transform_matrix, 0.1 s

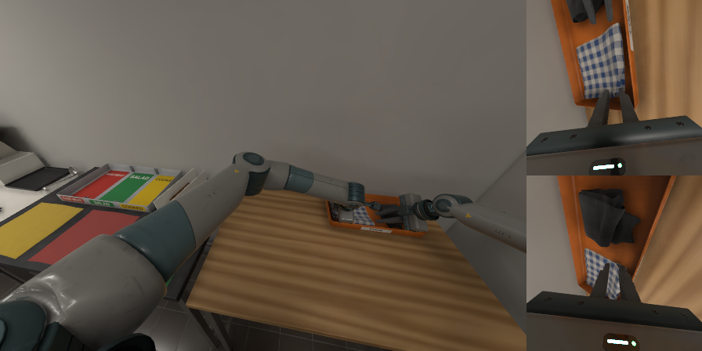R 789 -275 873, 41 42 -81, -85 -15 -50, 22. L 760 -113 869, 51 -6 -86, -85 -15 -50, 22. Base. Camera 140 27 1470, 76 27 -59, 34 -94 0
right matrix: 0.331 -0.851 0.407 0.789 -0.896 -0.147 0.420 -0.275 -0.298 -0.504 -0.811 0.873; gripper: 0.022
left matrix: 0.102 -0.852 0.513 0.760 -0.987 -0.152 -0.056 -0.113 0.126 -0.500 -0.857 0.869; gripper: 0.022
base: 0.000 0.000 0.000

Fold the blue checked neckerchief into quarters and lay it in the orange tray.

right matrix: 0.326 -0.860 0.393 0.777 -0.897 -0.149 0.416 -0.296 -0.299 -0.488 -0.820 0.907
left matrix: 0.104 -0.862 0.495 0.741 -0.987 -0.150 -0.053 -0.102 0.120 -0.484 -0.867 0.905
